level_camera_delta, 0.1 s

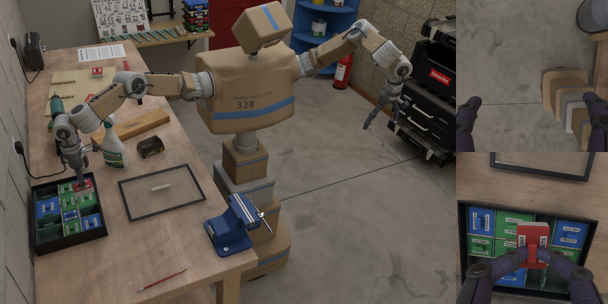R -495 926 958, 0 100 1, 49 1 -87, 5, tips 0 -11 145, 0 11 146. L 616 817 1208, 0 100 0, -92 0 -40, 126, tips 0 75 146, 0 -74 147. Base. Camera 1965, 1 63 78, 100 -2 0

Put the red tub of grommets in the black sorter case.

R506531477498509500495t500522488i500469482 L500500500 B500500500
